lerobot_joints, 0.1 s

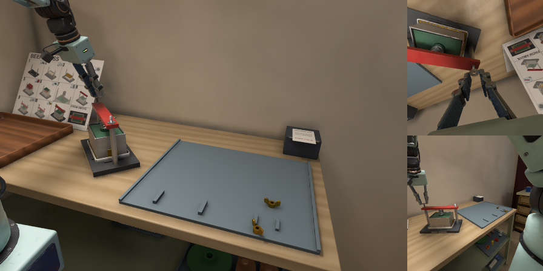R joints -55 39 -55 87 26 50 18, 635 141 201, 36 -13 -92, 32 95 0, 23. Torso joints 362. Base. Camera -173 -371 440, 90 15 -40, 18 -98 5
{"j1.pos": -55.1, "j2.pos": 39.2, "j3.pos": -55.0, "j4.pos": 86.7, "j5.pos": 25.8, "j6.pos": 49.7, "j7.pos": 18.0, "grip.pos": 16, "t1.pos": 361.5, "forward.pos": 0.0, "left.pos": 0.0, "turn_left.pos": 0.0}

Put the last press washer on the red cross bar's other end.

{"j1.pos": -54.9, "j2.pos": 39.5, "j3.pos": -54.6, "j4.pos": 87.1, "j5.pos": 26.0, "j6.pos": 49.1, "j7.pos": 17.8, "grip.pos": 13, "t1.pos": 361.6, "forward.pos": -0.2, "left.pos": -0.1, "turn_left.pos": 0.0}
